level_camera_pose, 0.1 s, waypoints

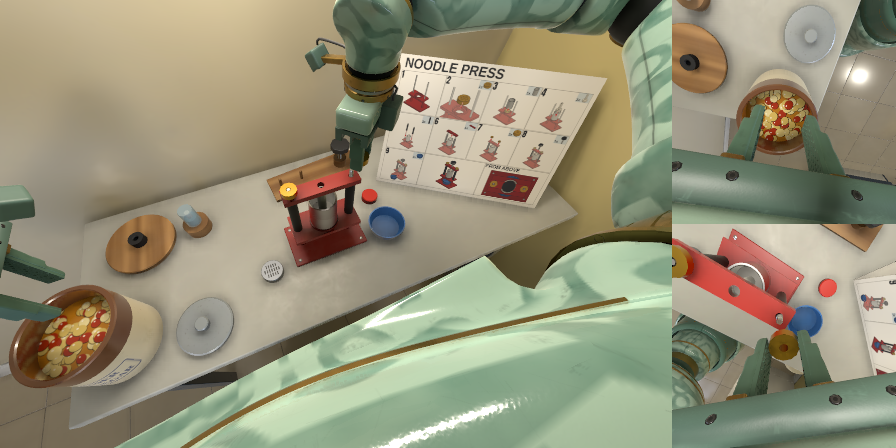R 42 328 320, 0 100 0, 40 0 92, 29. L -365 331 89, 0 100 0, 38 0 -92, 41. Base. Head -26 60. Camera 584, 0 87 50, 100 0 0
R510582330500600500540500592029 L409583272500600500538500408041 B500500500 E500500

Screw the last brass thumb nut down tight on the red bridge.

R510585329500600500539500592000 L409583272500600500538500408042 E502499
